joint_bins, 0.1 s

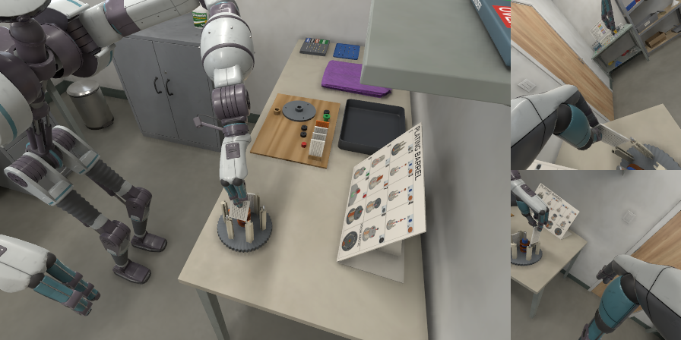R joints 26 66 36 129 72 -98 23, 515 -496 340, 0 0 -100, 100 0 0, 119, tips 21 -14 152, 30 130 154, 6 130 155. L joints 137 22 -118 99 96 -20 2, 741 -151 230, 19 -12 -97, -29 94 -18, 0, tips 21 -49 153, 25 -66 155, 9 -56 78. Torso joints 444. Base. Camera 915 -585 844, -20 65 -73, 96 27 -2

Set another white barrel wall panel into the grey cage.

129 129 128 128 129 128 129 255 128 128 128 128 128 128 128 128 128 128 128 128 128 126 128 129 0 128 128 128 128 128 128 128 128 128 127 128 128 128
